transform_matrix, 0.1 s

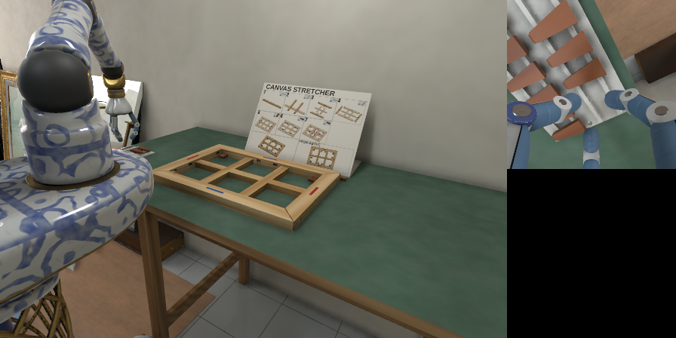R 459 428 62, 0 -2 -100, 86 51 -2, 35, tips 0 -21 146, 21 12 147, -28 16 147. Base. Camera -218 -581 404, 79 49 -38, 54 -84 3
matrix: -0.508 0.861 -0.003 0.459 0.861 0.508 -0.025 0.428 -0.019 -0.015 -1.000 0.062; gripper: 0.035; thumb: 0.000 -0.021 0.146; index: 0.021 0.012 0.147; middle: -0.028 0.016 0.147
base: 0.000 0.000 0.000

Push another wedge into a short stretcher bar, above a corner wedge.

matrix: -0.508 0.861 -0.006 0.451 0.861 0.508 -0.031 0.432 -0.024 -0.021 -0.999 0.058
